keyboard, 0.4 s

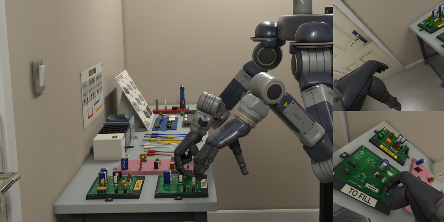R 65 509 1778, 23 97 -5, -97 23 8, 10, tips 15 33 124, 24 57 125, 7 58 124, -10 41 62, -21 40 56. L 124 383 1335, 0 100 0, 99 0 13, 96, tips 15 12 123, 21 -106 124, 4 -106 125, -13 -107 122, -28 -104 102. Base. Camera 1339, -1 17 99, 100 3 0

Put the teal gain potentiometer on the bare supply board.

R> a1 r9 z9 thumb 0 -8 0 index 0 6 0 middle 0 6 0
